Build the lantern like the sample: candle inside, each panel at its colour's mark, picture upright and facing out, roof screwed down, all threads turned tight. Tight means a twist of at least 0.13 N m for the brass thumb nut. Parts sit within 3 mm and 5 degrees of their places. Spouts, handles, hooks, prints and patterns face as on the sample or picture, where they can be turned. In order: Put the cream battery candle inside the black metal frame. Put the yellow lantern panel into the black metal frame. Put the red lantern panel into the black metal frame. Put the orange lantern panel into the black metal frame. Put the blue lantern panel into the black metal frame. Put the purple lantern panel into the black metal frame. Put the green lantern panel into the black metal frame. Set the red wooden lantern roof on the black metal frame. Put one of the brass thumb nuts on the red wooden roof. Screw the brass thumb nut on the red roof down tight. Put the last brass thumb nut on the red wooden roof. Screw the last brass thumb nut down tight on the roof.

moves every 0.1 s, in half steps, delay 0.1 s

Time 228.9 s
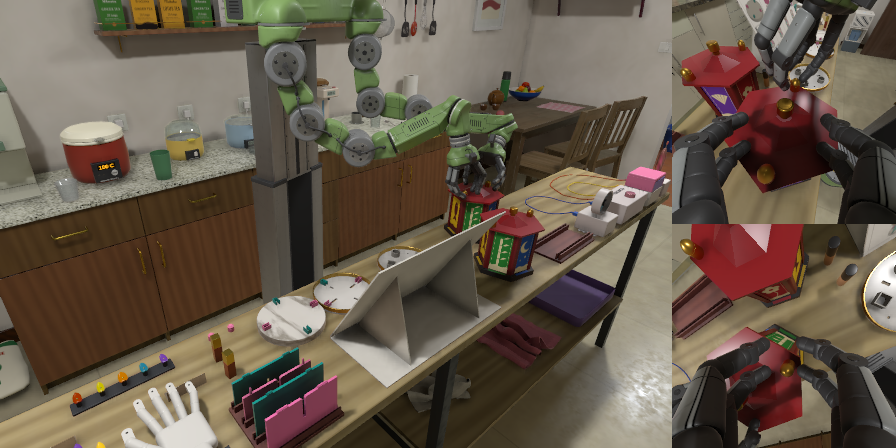C528 R603631560524596486404521481020t518481646i518517646m482519645r482480645e516598563 L620634584455557431416500554080t519548647i518452646m482452647r482548647e572586634

R497466507510498511500t500498501i500505501m500503501r500498501
R495478517520496521500i500504501
R496492523529494528500
R494502527536492533500
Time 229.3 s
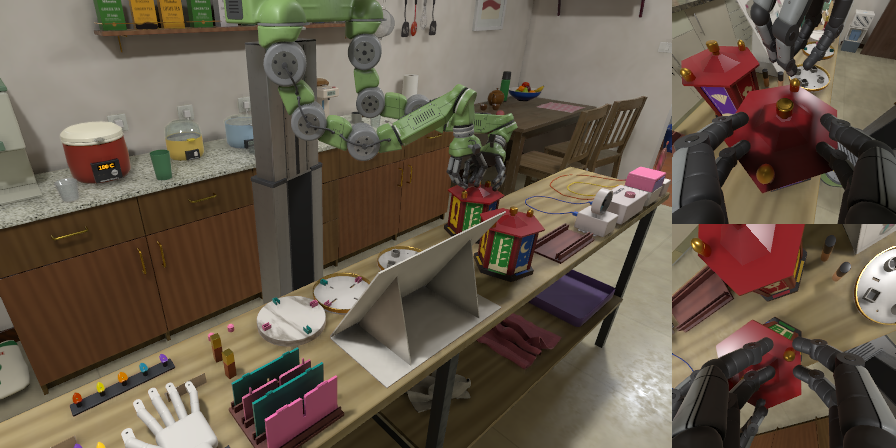C528 R603626563517598494403516480022t518480646i518519646m482519646r482480646e520593562 L620634584456557431416500554080t519548647i518452646m482452647r482548647e572586634

R494510525533492529500t500499500
R495520517523496519500
R495532509512498510500
R496538503 Lr500499500
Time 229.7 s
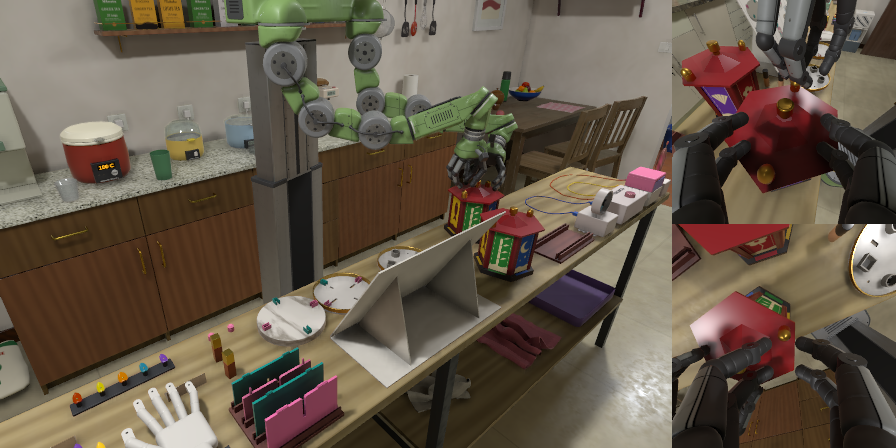C528 R602628568498599515403501478025t518479647i518521647m482521646r482479646e528584559 L620634584456557431416500554080t519548647i518452646m482452647r482548646e572586634

R498532500
R496520501 Lm500500499
R498508500
hold
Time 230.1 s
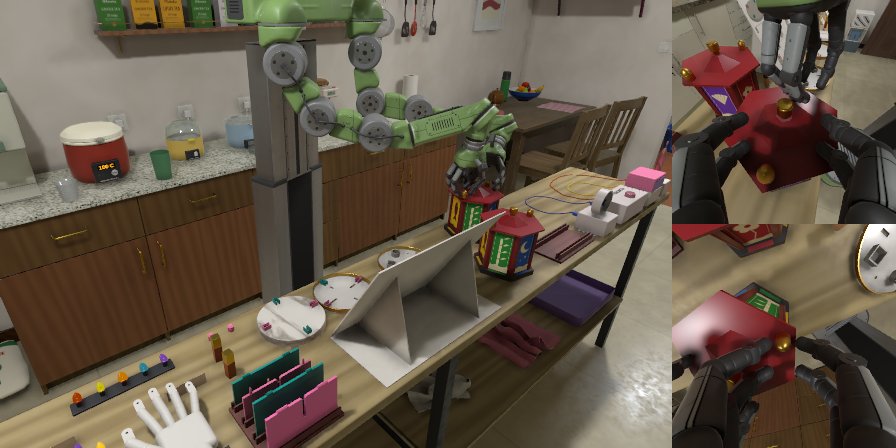C528 R601635569496598517403500477026t518479646i518521647m482521646r482479646e528586559 L620634584456557431416500554080t519548647i518452646m482452646r482548646e572586634

hold
Lm500501501
Lr500500501
Rt500505500i500495500m500496500r500504500
Rr500509500
Rt500505500i500495500m500496500r500504500
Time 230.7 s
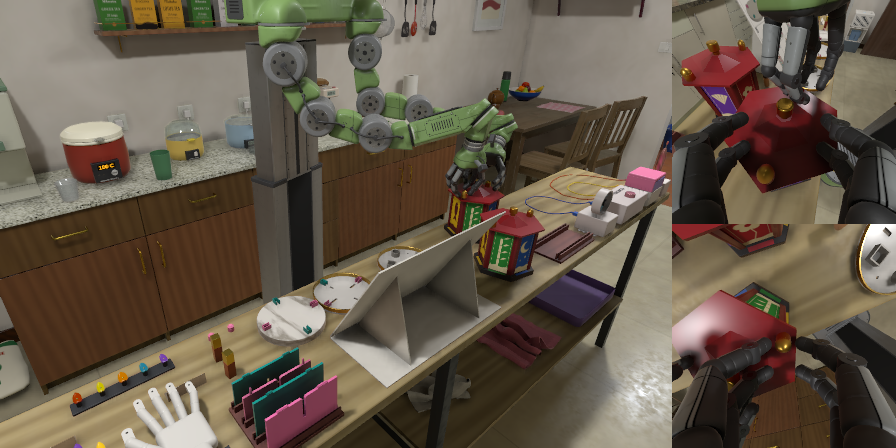C528 R602635569496598517403500477021t518481647i518519647m482519646r482481646e528586559 L620634584456557431416500554080t519548647i518452646m482452646r482548647e572586634

Rt500505500i500495500m500496500r500504500
Ri500496500m500496500r500503500
Rt500499500i500499500m500496501
Rt500512494i500482492m500485493r500515493
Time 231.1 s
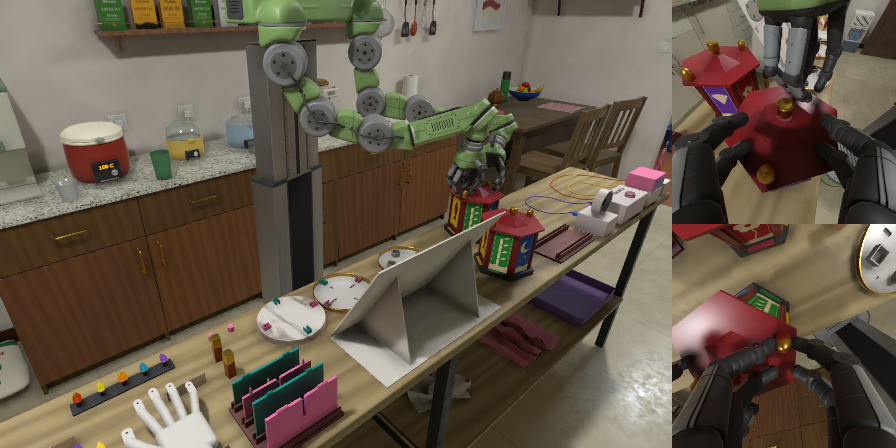C528 R602635569496598517403500477014t518485647i518515647m482515646r482486646e528586559 L620634584455557431416500554080t519548647i518452646m482452647r482548647e572586634

Rt500523488i500468481m500471483r500529483
R498498500500510500500t500526486i500464478m500470480r500530481
R502496500500528500500i500466480m500476485r500523486
R506496499500558500500i500466480r500524486
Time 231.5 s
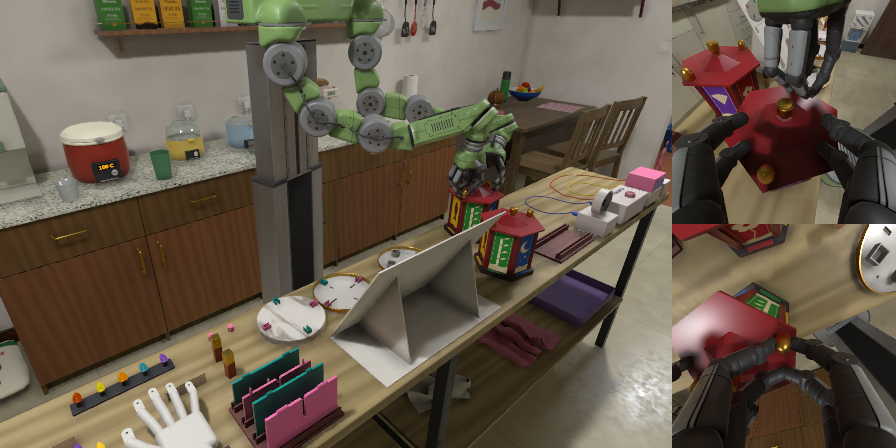C528 R602635569496598517402500480010t518486646i518513646m482506642r482496642e527587559 L620634584455557431416500554080t519548647i518452646m482452647r482548647e572586634

R510496498500588498500e482514499
R512498496500608498500r500523486e478518502
R511498492500612500500e482516503
R509498491500614500500
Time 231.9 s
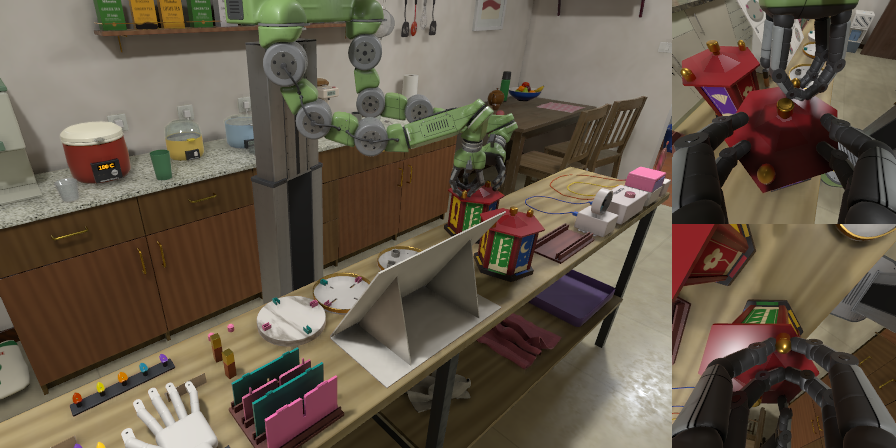C528 R604635568508598516411500546010t518487646i518513646m482506642r482496642e523590559 L620634584455557431416500554080t519548647i518452646m482452647r482548647e572586634

R508498489500614500500
R506498487500614500500t500524488i500467481m500477487r500522487
R502498486500614500500
R500498486500616500500
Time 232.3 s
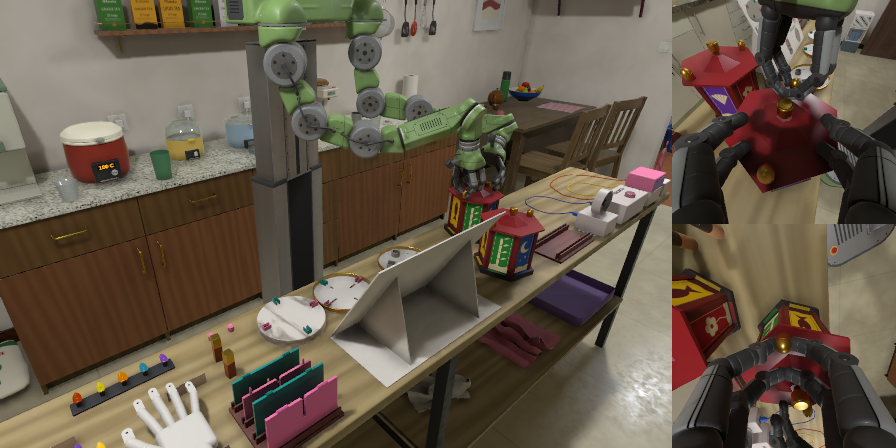C528 R607635566516598507463500593010t518487646i518513646m482506642r482496642e521591560 L620634584455557431416500554080t519548647i518452646m482452647r482548647e572586634

R495498485500614500500t500523488i500468481r500521487 Lr500500499
R494498487500614500500t500522489i500468482m500478487r500521488
R490498487500614500500i500469483m500479488r500520488
R488498488500616500500
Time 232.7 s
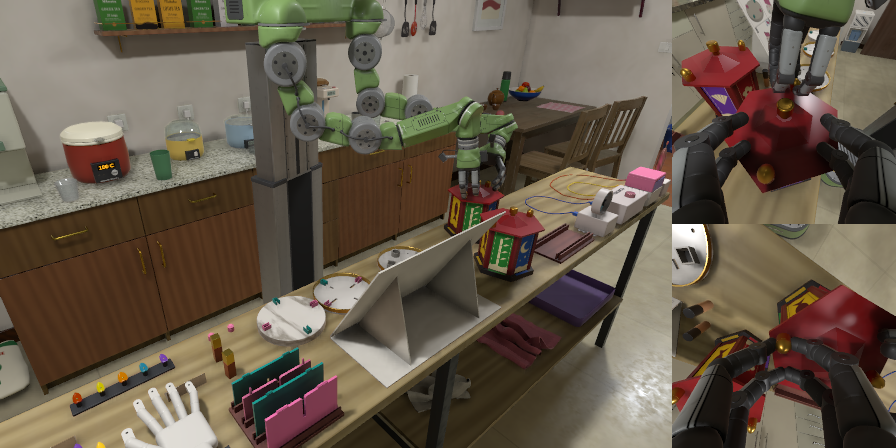C528 R606636562515598491553500585010t518487646i518513646m482506643r482496642e521587563 L620634584456557431416500554080t519548647i518452646m482452647r482548646e572586634

R486498490502614500500t500521489m500480488e521472507
R485500494502614500500t500521490i500470484r500519489e525472504 Lr500500501
R483500497500616500500m500480489
R484498501500616500500
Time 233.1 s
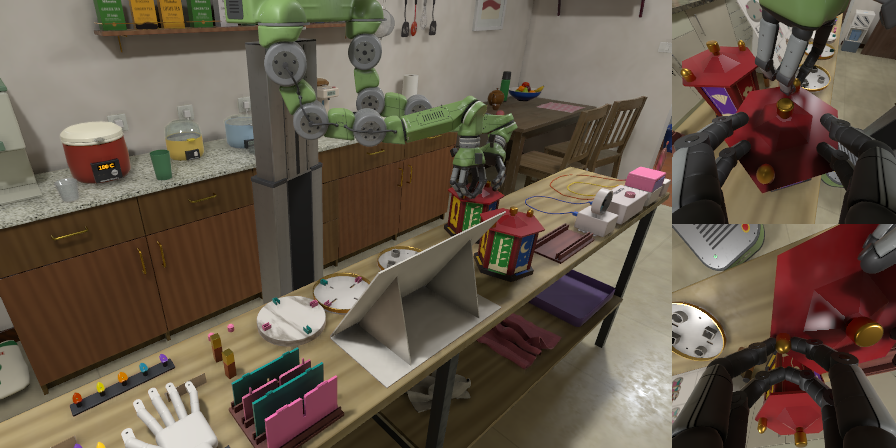C528 R604636560505599484596500528010t518487646i518513646m482506643r482496642e524583564 L620634584456557431416500554080t519548647i518452646m482452647r482548646e572586634

R484500503500616500500
R485500505500614500500
R485500508502614500500e523472492 Lr500500501
R487500510502616500500t501520490i500471485m500481489r500518490e519486491
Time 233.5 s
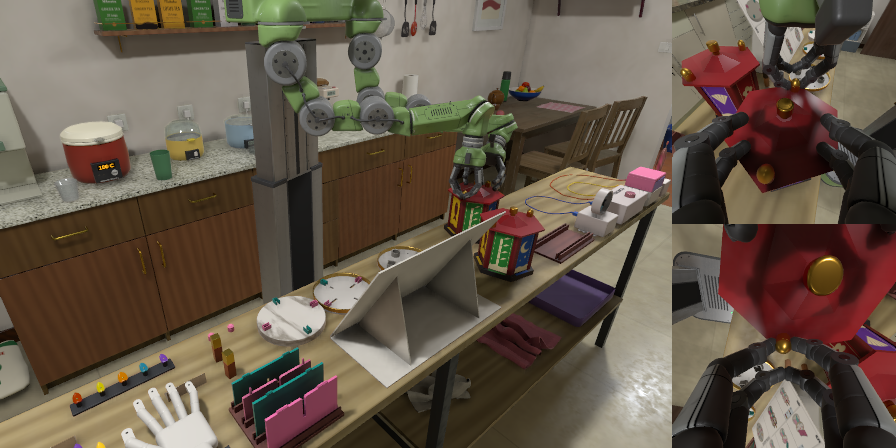C528 R600636561491598485585500448010t518487646i518513646m482506643r482496642e529573564 L620634584456557431416500554080t519548647i518452646m482452647r482548646e572586634

R490500512500616500500e516494489
R494500513500614500500e513492490 L494506499
R496500515500614500500e506496489
R498500512500602500500e502496488
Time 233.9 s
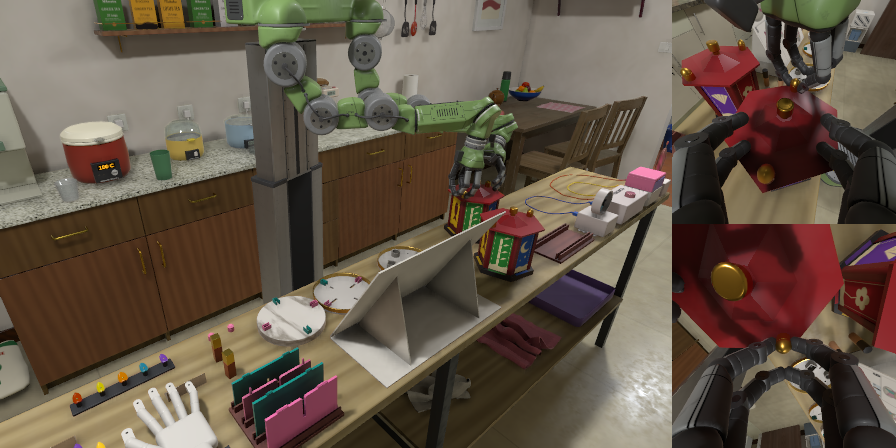C528 R598636564483599498509500400010t519487646i518513646m482506643r482496642e531571561 L620634584455557431416500554080t519548647i518452646m482452647r482548647e572586634

R500500510500582500500e500496490
R499500506500552500500i500472485m500482490r500517490
R498500502500524500500
hold
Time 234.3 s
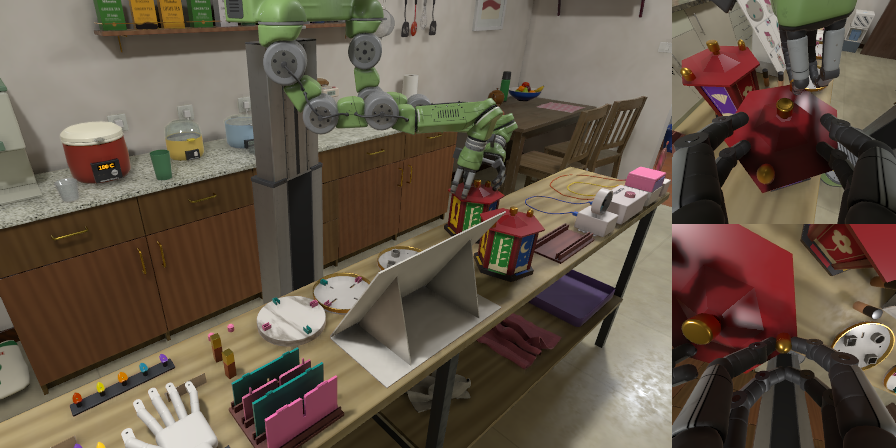C528 R599636566484599507461500408010t519487646i518513646m482506643r482496642e531570560 L620634584456557431416500554080t519548647i518452646m482452647r482548647e572586634

hold
Rt500515494i500478490m500486493r500513493
R498500498502498500500t500505498i500492497m500495498r500505498
R498498498502492500500t500499500i500501500m500501500r500499500
R498500498500484500500t500499500i500501500m500501500r500499500 Lr500501500
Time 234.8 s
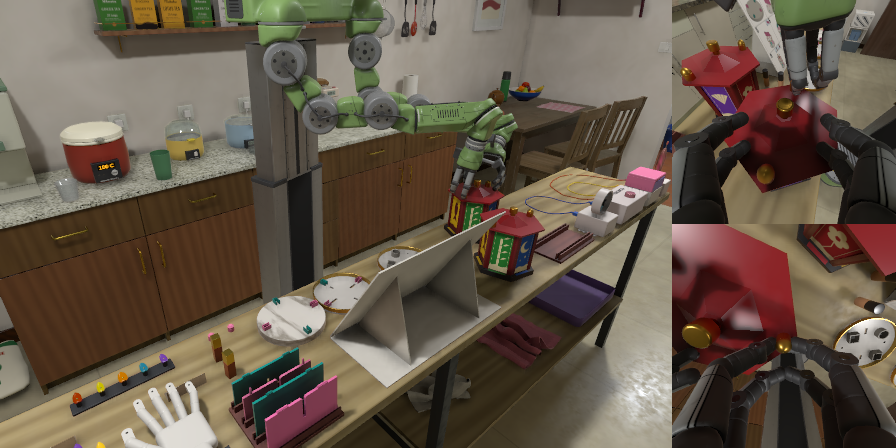C528 R599636566484598507458500409011t519486646i518514646m482506643r482495643e531570560 L620634584456557431416500554080t519548647i518452646m482452647r482548647e572586634

R495500495500464500500t500498500i500501500m500501500r500499500
R495498493500442500500t500498500i500501500m500502500r500498500
R496498488500418500500t500495500i500505500m500507501r500493501
R498498486500398498500t500495500i500505500m500509502r500490502e500524510
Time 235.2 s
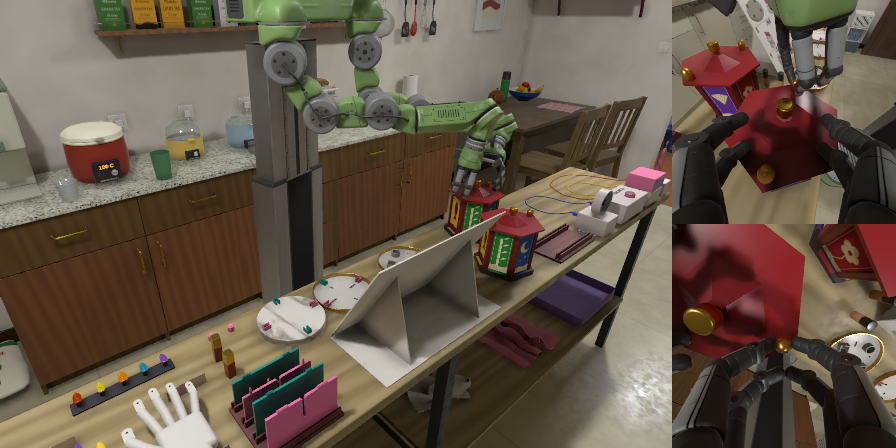C528 R598636565483598504482500402016t519484646i518516647m482508644r482493643e531571561 L620634584456557431416500554080t519548647i518452646m482452647r482548647e572586634

R500498486500390500500t500497500i500504500m500509502r500490503
R502500488500390500500m500507502r500492502
R508496489500388498500
R506502489500388500500r500497501
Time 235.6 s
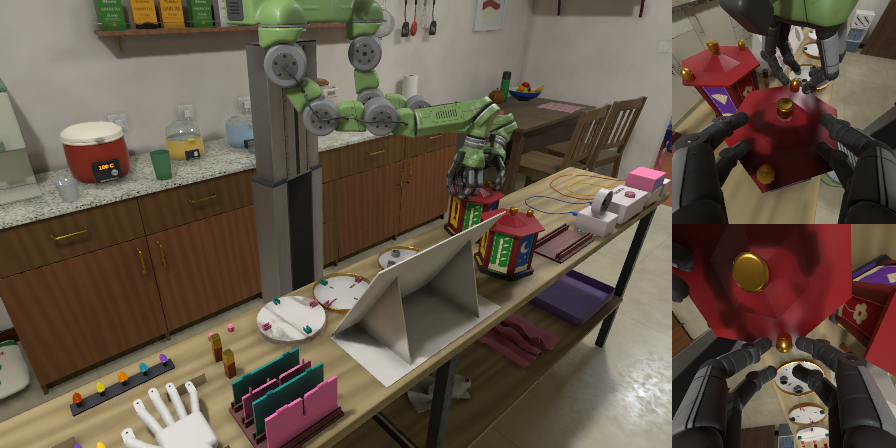C528 R599635562486599491555500417026t519479646i518521647m482518646r482482646e531576563 L620634584456557431416500554080t519548647i518452646m482452647r482548647e572587634

R509500492500388500500
R509500494500390500500m500501500
R512498498500388498500
R512500500500388498500
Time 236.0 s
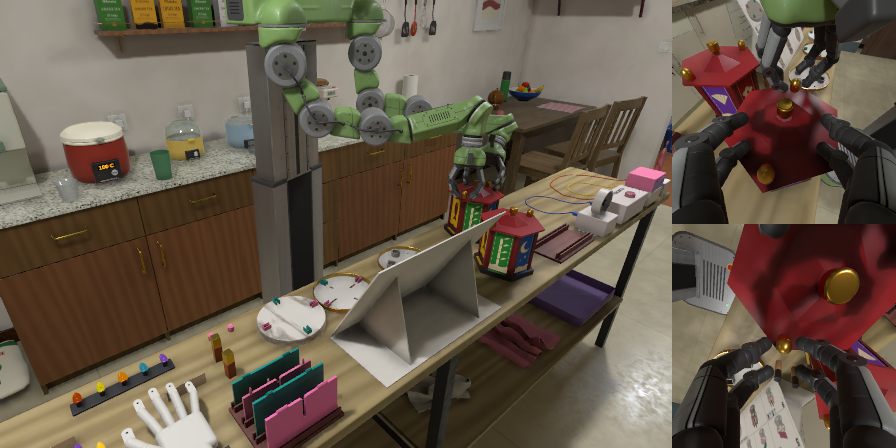C528 R602635560497599484598500482026t519479646i518521647m482520646r482479647e527584564 L620634584456557431416500554080t519548647i518452646m482452647r482548647e572586634

R511500504498388500500
R511500506498388500500
R509498509500388500500
R508498509500390500500
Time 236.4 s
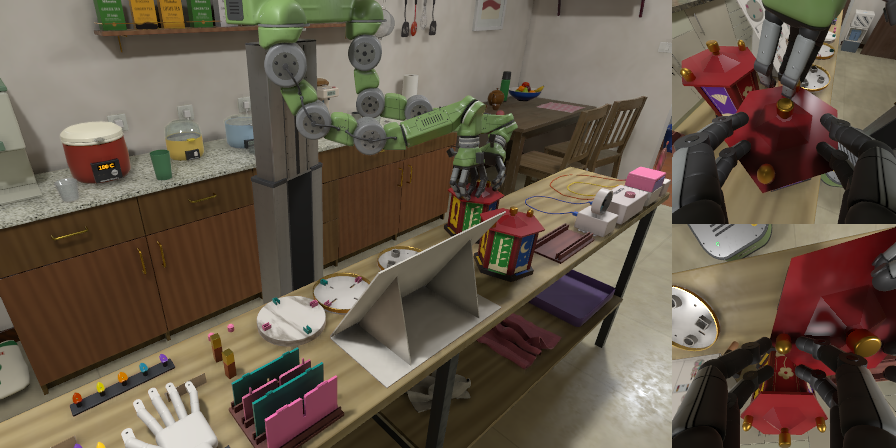C528 R605636561512598487574500568026t519479646i518521647m482521646r482479647e522592563 L620634584456557431416500554080t519548647i518452646m482452647r482548647e572587634

R504498512500390500500
R500500512500388500500
R498500514500388500500
R496500513500388500500
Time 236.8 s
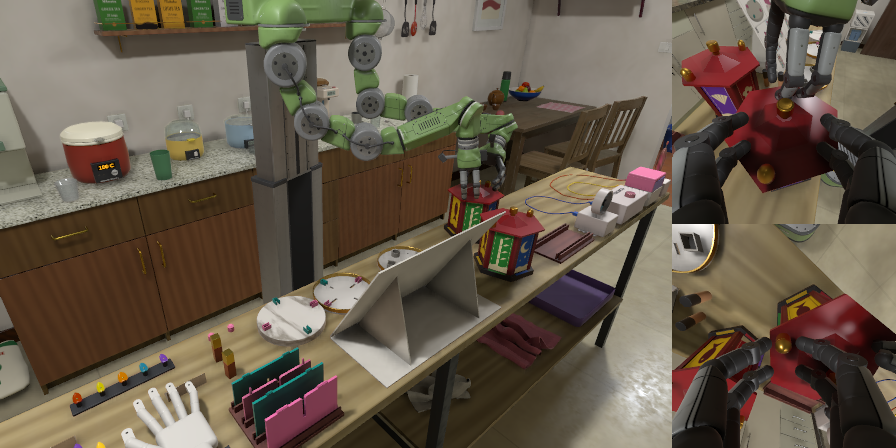C528 R607635564517599498512500599026t519479646i518521647m482521646r482479647e521594562 L620634584456557431416500554080t519548647i518452646m482452647r482548647e572586634

R494498511500388498500
R492500511500388500500
R490498512500390500500
R487498508500388500500
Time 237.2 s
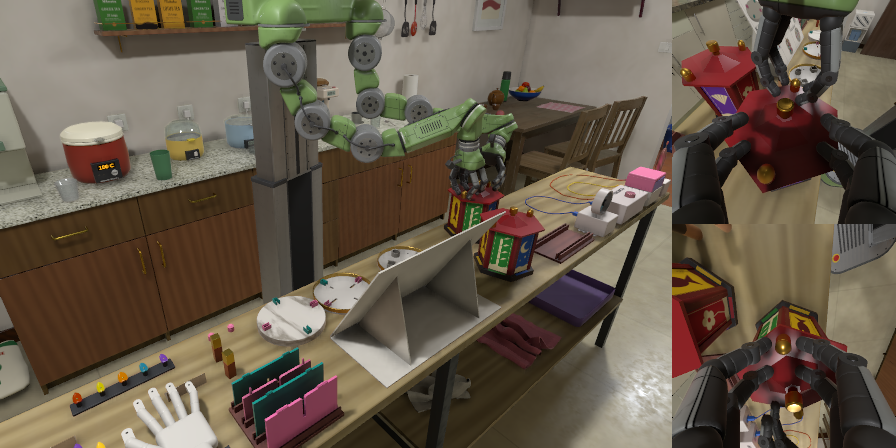C528 R606636567514598511436500577026t519479646i518521647m482520646r482479647e522594560 L620634584456557431416500554080t519548647i518452646m482452647r482548647e572587634

R485498505500388500500
R484500503500392500500
R486502502500412500500 Lr500499500
R490500500500434500500
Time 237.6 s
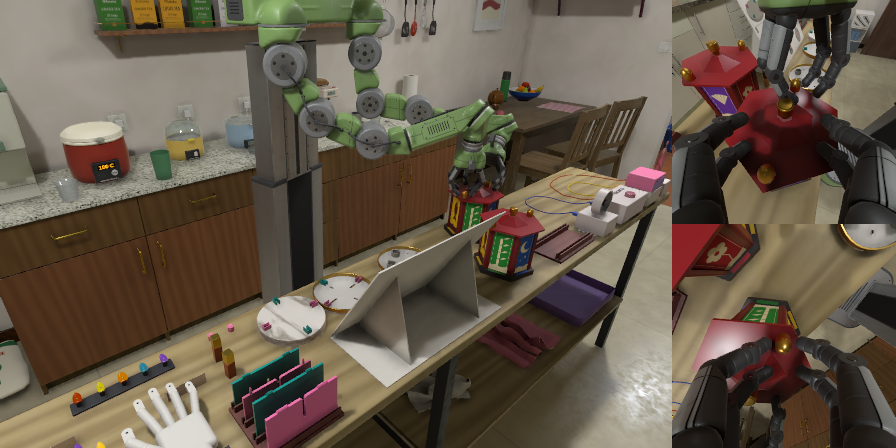C528 R603635569502598517400500508026t519479646i518521647m482521646r482479647e526591558 L620634584456557431416500554080t519548647i518452646m482452647r482548647e572586634

R494498499500464500500
hold
hold
Rt500502500i500497500m500498500r500503500
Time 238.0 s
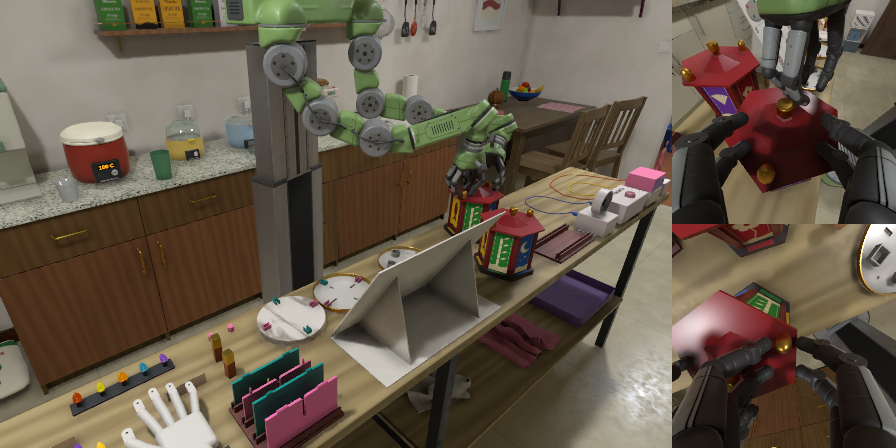C528 R601636569496598517403500477026t519479646i518521647m482521646r482479647e528590559 L620634584456557431416500554080t519548647i518452646m482452647r482548646e572587634

Rt500504500i500495500m500496500r500505500
Rt500504500i500495500r500505500
Rt500504500i500495500m500496500r500505500
Rt500504500i500495500m500496500r500505500
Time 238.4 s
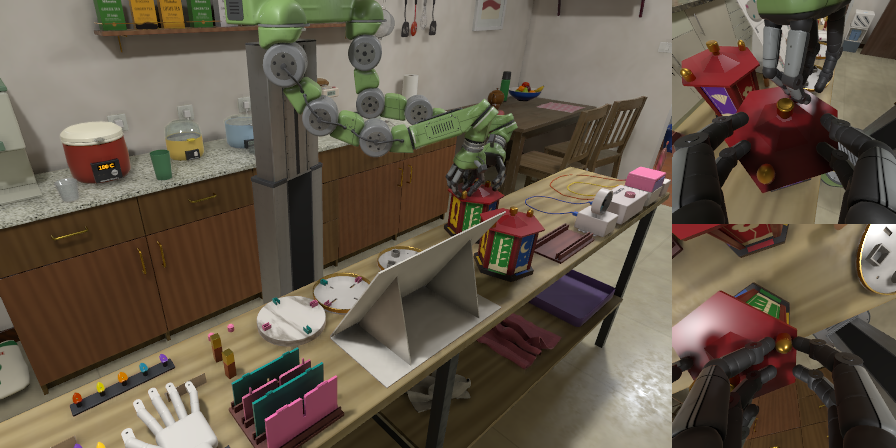C528 R601636569496598517403500477017t519484646i518516647m482517646r482484647e528590559 L620634584456557431416500554080t519548647i518452646m482452647r482548646e572587634

Rt500504500m500496500 Lm500499500
Rt500505498i500490496m500492497r500508497
Rt500517492i500473486m500476488r500524487
R498498498500502500500t499527485i500461475m500466478r500535477
